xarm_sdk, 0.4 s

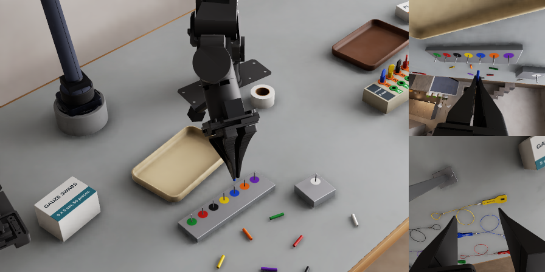R 308 -297 123, -1 -1 -100, 1 100 -1, 75. L 345 123 61, 66 -17 -73, 24 97 -1, 4. Camera 1018 -347 846, -65 40 -65, 55 84 -3
right.set_servo_cartesian([308.3, -297.4, 123.2, -179.5, -0.3, 179.4])
right.set_gripper_position(850)
left.set_servo_cartesian([345.4, 123.0, 60.8, -179.4, 42.9, 166.7])
left.set_gripper_position(44)

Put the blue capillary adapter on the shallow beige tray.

left.set_servo_cartesian([344.6, 122.8, 67.5, -179.3, 42.7, 166.7])
left.set_gripper_position(11)
